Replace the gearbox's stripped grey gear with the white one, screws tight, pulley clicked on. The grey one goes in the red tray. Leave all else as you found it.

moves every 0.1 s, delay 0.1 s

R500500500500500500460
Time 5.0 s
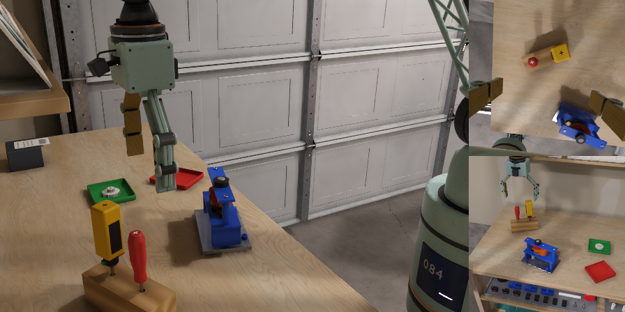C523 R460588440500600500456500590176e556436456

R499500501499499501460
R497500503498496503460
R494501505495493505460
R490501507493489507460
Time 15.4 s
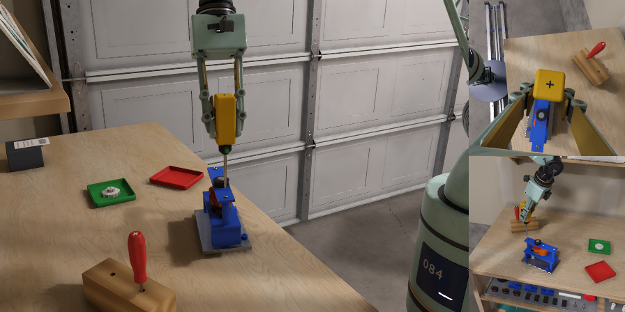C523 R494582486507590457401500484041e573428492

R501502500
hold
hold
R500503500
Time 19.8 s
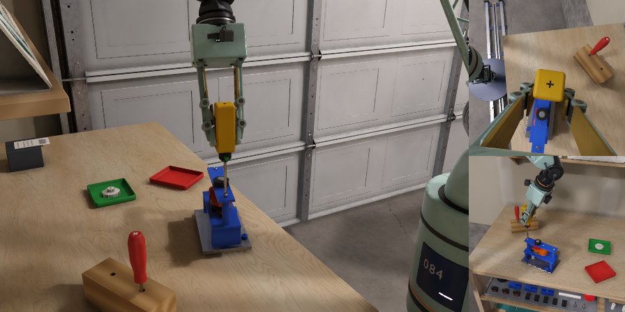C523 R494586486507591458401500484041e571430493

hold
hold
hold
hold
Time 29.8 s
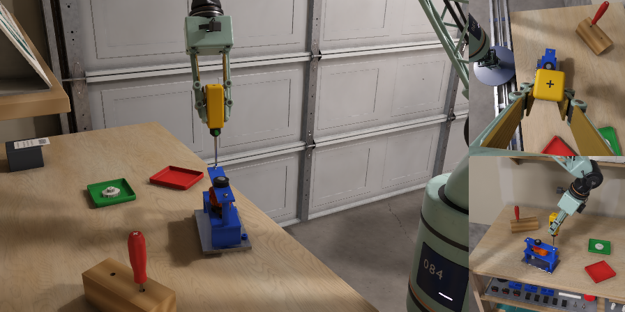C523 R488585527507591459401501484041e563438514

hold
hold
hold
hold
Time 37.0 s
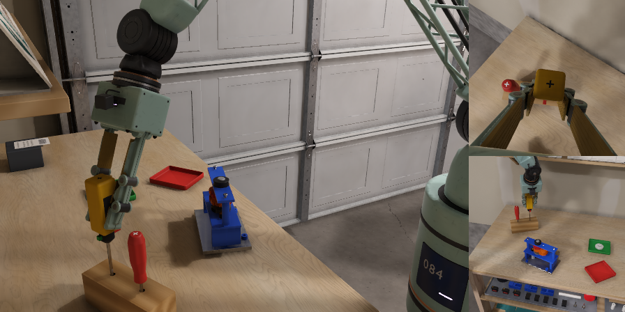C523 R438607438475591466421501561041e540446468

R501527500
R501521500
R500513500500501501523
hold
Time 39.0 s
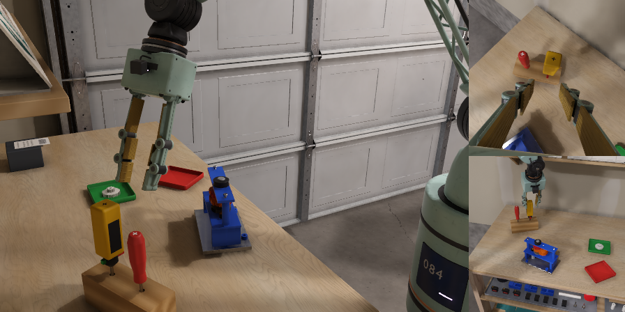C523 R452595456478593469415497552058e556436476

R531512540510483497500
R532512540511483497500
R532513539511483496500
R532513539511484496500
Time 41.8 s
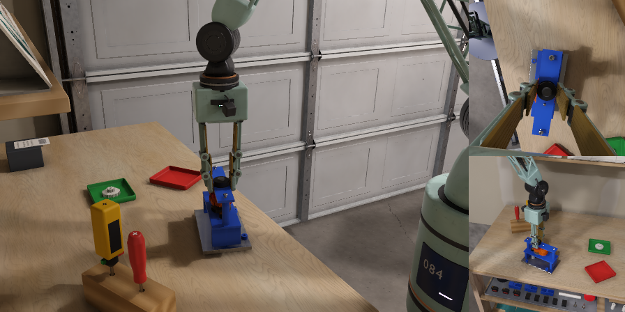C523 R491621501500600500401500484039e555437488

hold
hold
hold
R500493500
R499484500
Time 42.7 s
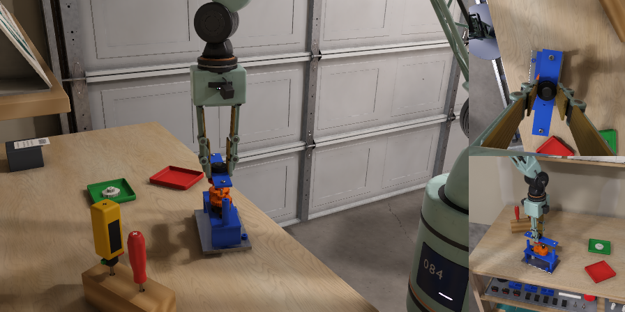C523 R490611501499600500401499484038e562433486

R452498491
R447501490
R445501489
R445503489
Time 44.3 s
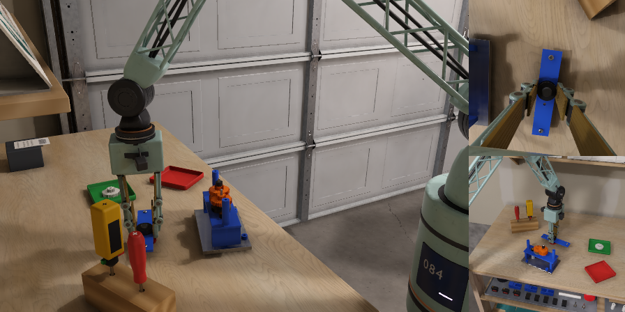C523 R443649493500600500401500484039e515471485

hold
hold
hold
hold
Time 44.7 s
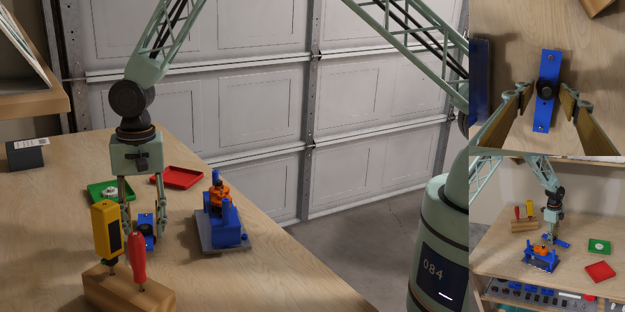C523 R443649493500600500401500484058e515471485

hold
R500492500
R500481500
R500465500
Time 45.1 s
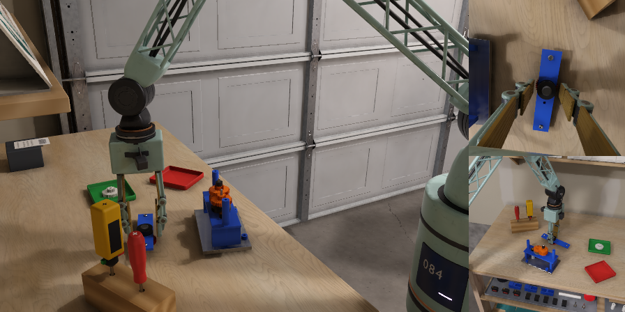C523 R443648493500600500401500484058e516470485

R500454500
R504448502
R509449504500500499476
R520456508
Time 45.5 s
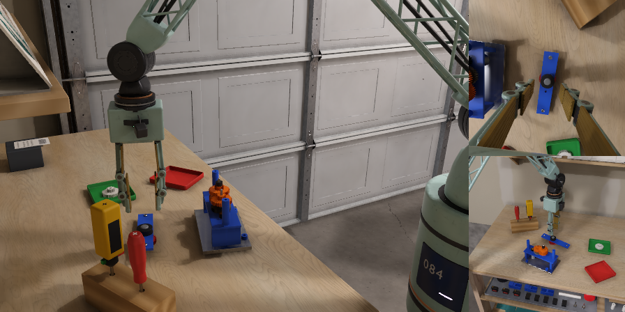C523 R445627494499600500401499484058e526460484

R532464512
R541477517
R546489519
R549497520
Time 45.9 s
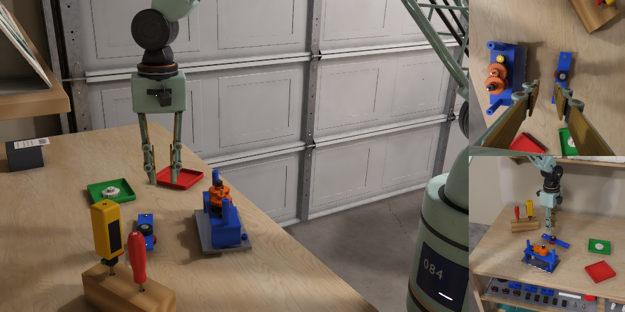C523 R459613499498600500401498484034e541446485

R550500521
R550501520
R547501519
R537500515
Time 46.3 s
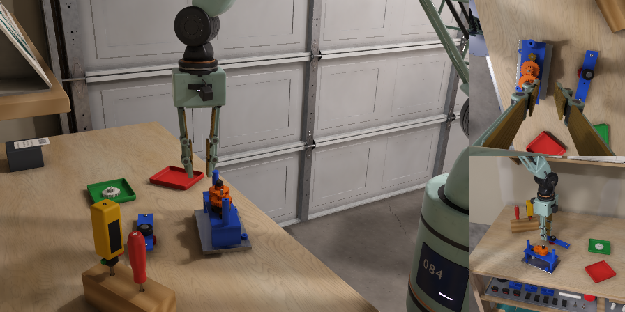C523 R481613507498600499401498484034e554438490

R524501510
R511501504
R504501501
hold
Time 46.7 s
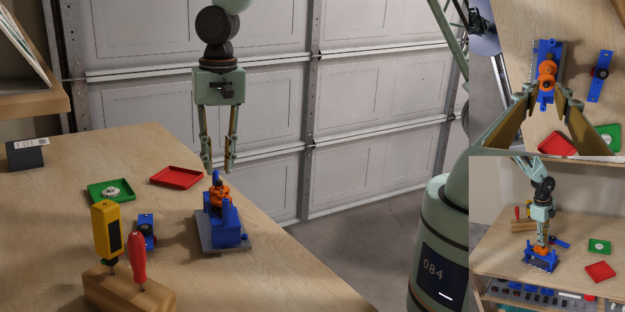C523 R490613510499600499401498484034e560435492

hold
R500505501
R500510501
R499516501
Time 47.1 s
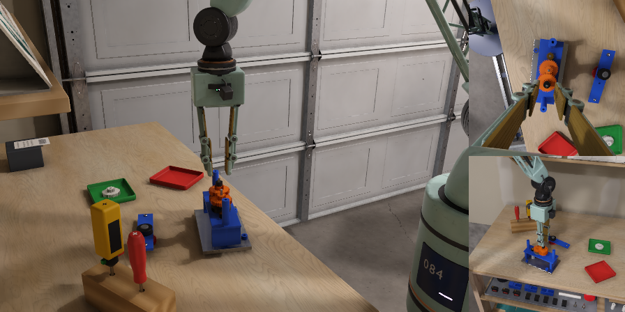C523 R490615510500600500401500484034e559436492

R500518501
R500516500
R500511500
R500505500
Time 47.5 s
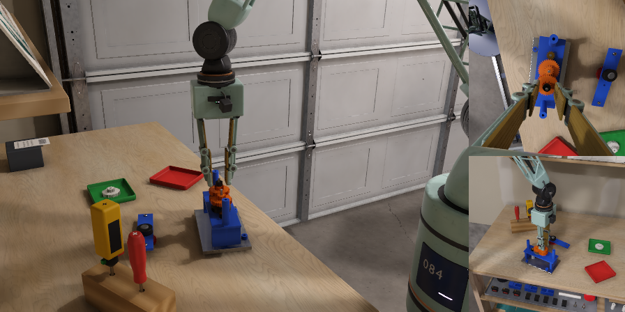C523 R490622511501600500401500484034e553439493

hold
hold
R500500500500499500466
R500500500
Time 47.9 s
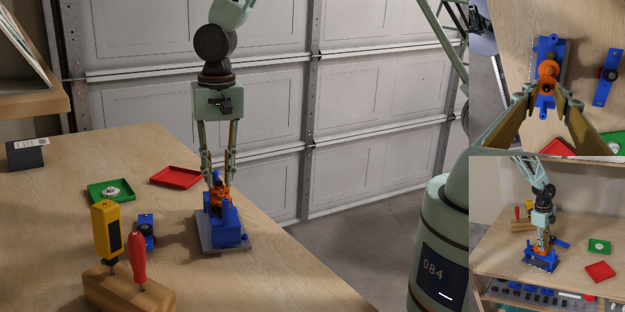C523 R490623511500600500401500484034e553440494

hold
hold
hold
hold
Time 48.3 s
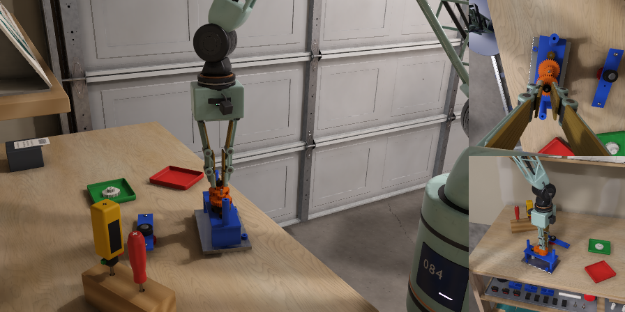C523 R490623511500600500401500483017e553440494

hold
hold
R500492500
R500482500
R499474504
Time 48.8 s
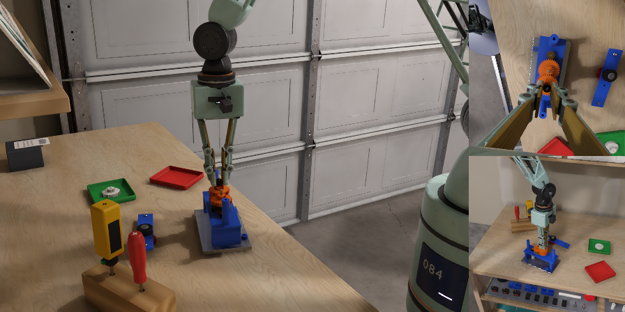C523 R490620511500600500401500483016e554439493

R497473510
R495483524
R493496538
R491506548
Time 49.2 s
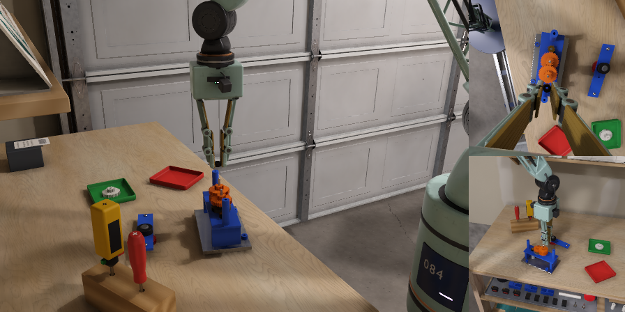C523 R489611518500600500401500483016e560435494

R491511549
R492520545502501501500
R492531539
R495541528
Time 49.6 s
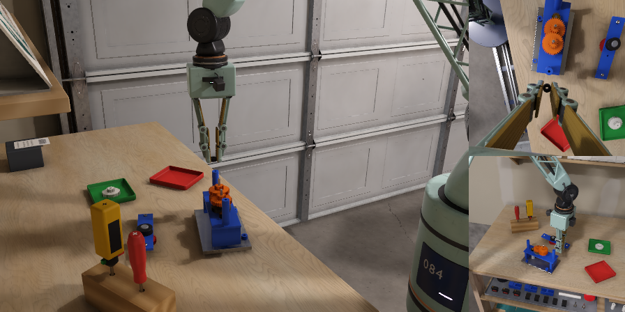C523 R485618538501600498401500484016e555441507

R497548517
R499552507
R500551501
R500545499
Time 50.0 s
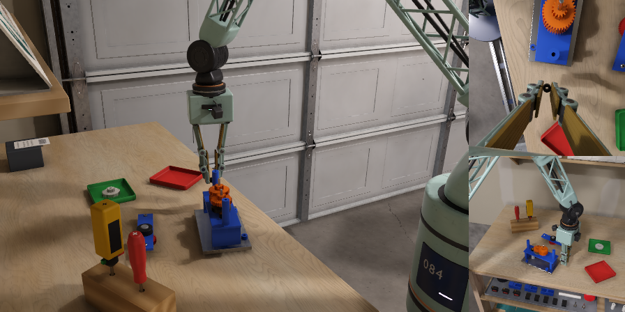C523 R484636545501600498401501484016e543453517

R500537499
R500526499
R500515499501500501517
R501506500
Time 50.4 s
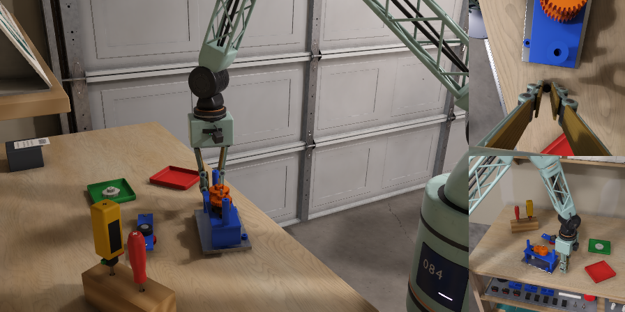C523 R484653544500600500401500484016e533463521

hold
hold
hold
hold
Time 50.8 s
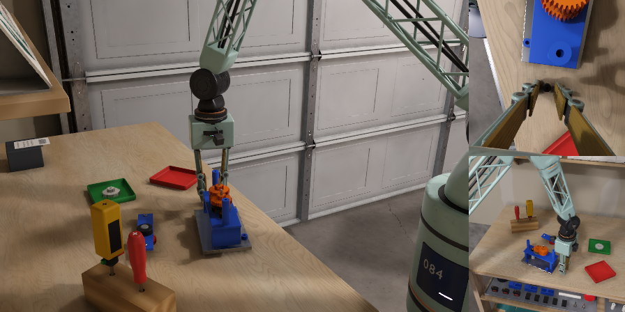C523 R484653544500600500401500484034e533463521

hold
hold
R500492500
R500481500
R501465499
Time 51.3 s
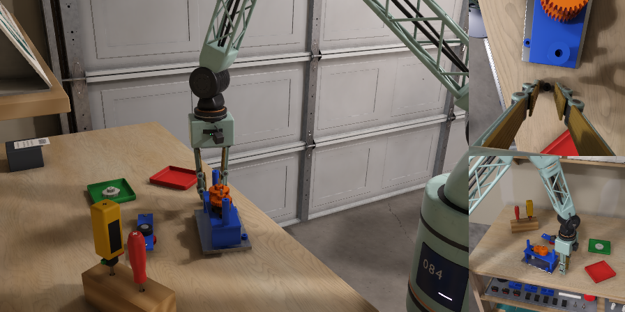C523 R484651545500600500401500484034e533463521

R500454499
R500448498
R501448496499500499532
R503452486
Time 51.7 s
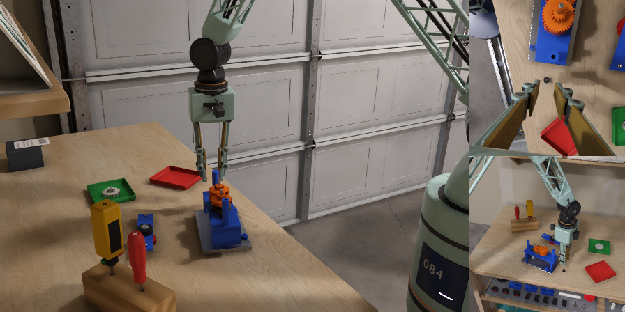C523 R484631544499600501401499484034e544451515

R505457475
R507469462
R509481453
R509492449
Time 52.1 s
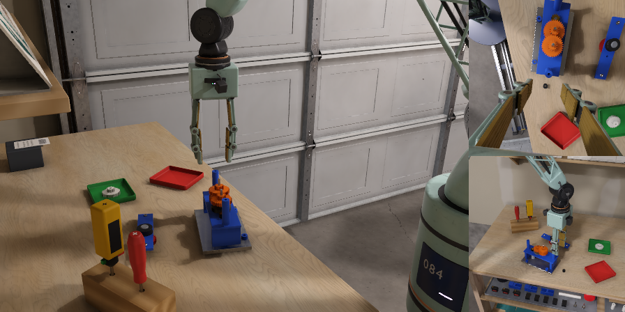C523 R487615531499600501401499484066e556440505

R509498450
R507501461
R505500474
R503500487
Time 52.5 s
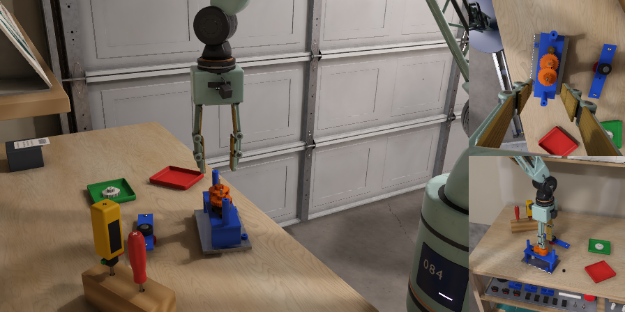C523 R490613513499600502401500484066e559435493

hold
hold
hold
R500507499
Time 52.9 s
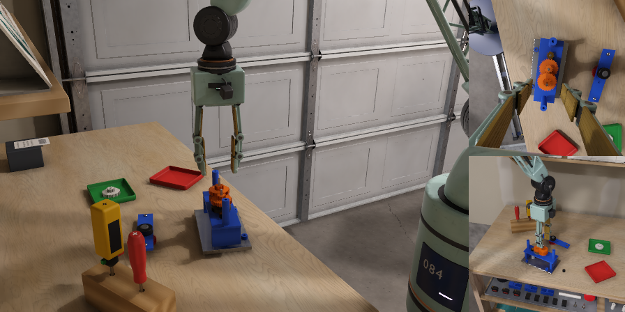C523 R490613511500600500401500484066e560435491

R500516499
R500525499
R500528500
R500524500
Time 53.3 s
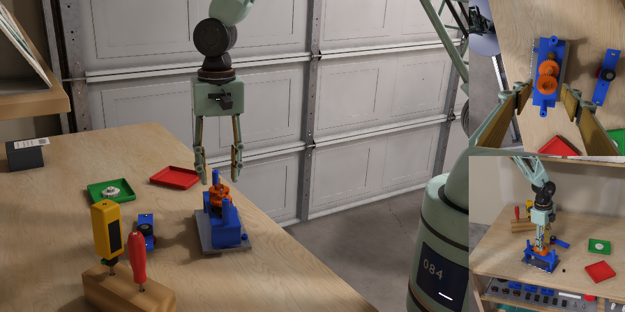C523 R490621510501600500401500484066e555438493

R500516500
R501507500
hold
hold
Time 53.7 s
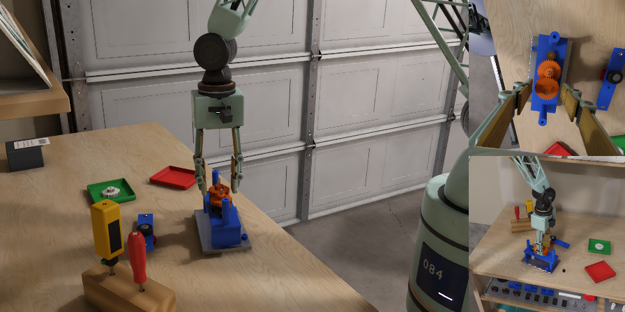C523 R490627510500600500401500484066e549442494

R500499500500500500470
hold
hold
hold
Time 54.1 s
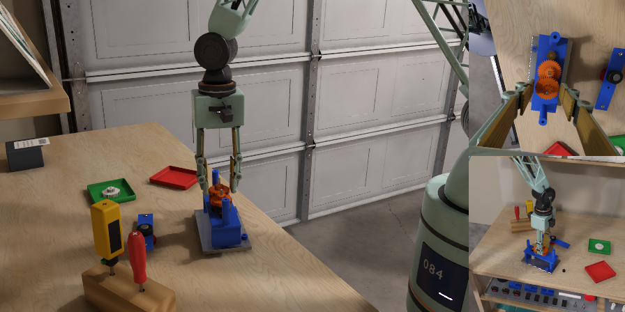C523 R490627511500600500401500484051e549442494

hold
hold
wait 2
R500491500
R500481500
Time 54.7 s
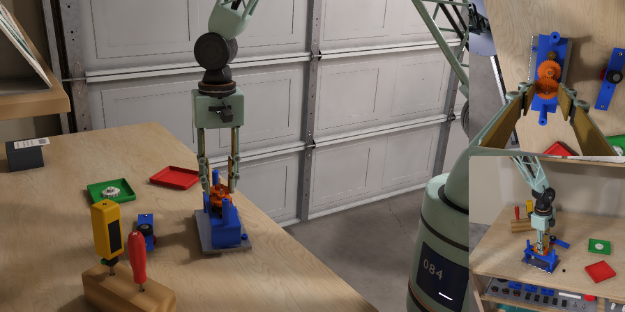C523 R490627511500600500401500484048e549442494

R499467500
R496462501
R485471505
R471487509500500500500
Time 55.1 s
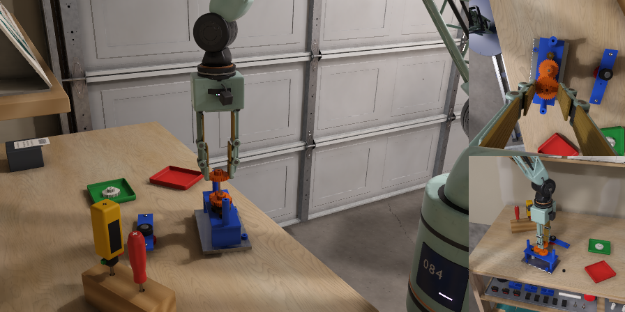C523 R490615511500600500401500484048e558436492

R458501513
R453508515
R453520515
R458530513
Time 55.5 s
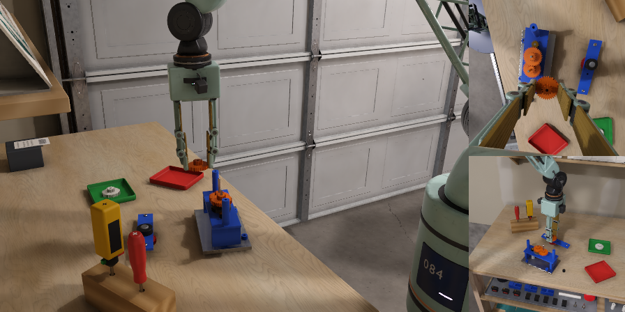C523 R477612515501600500401501484048e550442495

R469540509
R480547506
R490552503
R496553501
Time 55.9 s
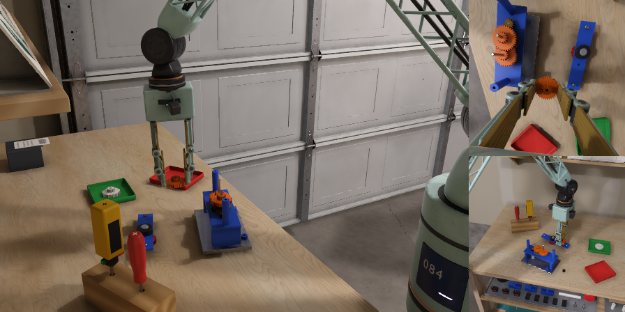C523 R460628521502600499401502484048e533455500

R500548500
R501541500
R501528500
R500516500500500501517
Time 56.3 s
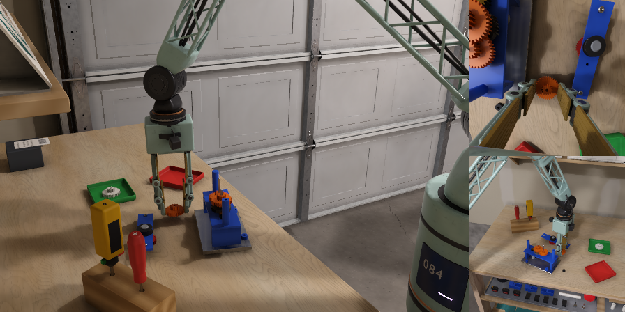C523 R459649521501600500401501484048e522467503

R500506500
R500502500
hold
hold
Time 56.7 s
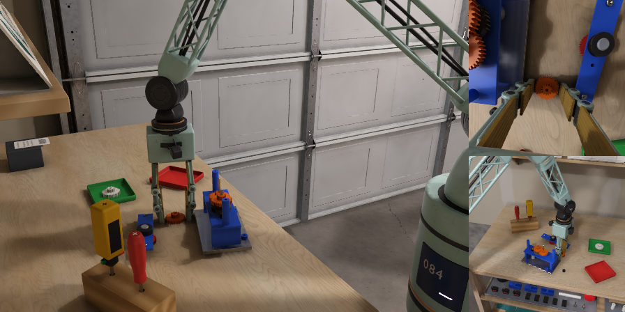C523 R459653521500600500401500484065e520469504

hold
hold
R500500500
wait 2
R500490500
R500479500
R500463500
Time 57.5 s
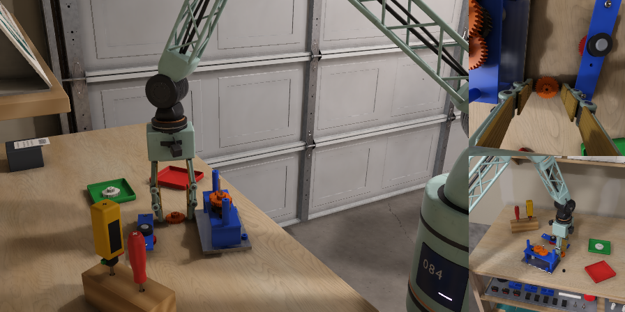C523 R459651521500600500401500484065e521468504

R500452500
R502446499
R506446496
R516452491
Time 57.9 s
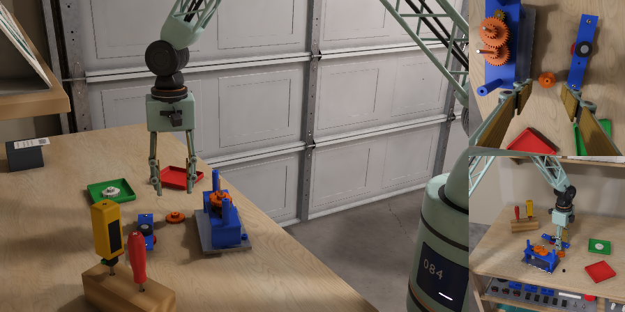C523 R460630521499600500401499484065e532457500

R527459485
R537473479
R544485474
R548494473
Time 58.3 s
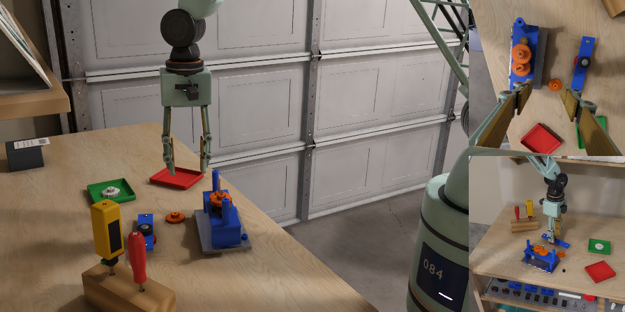C523 R472614513498600500401498484065e548443494

R547498474
R536501479
R524501486
R512501494
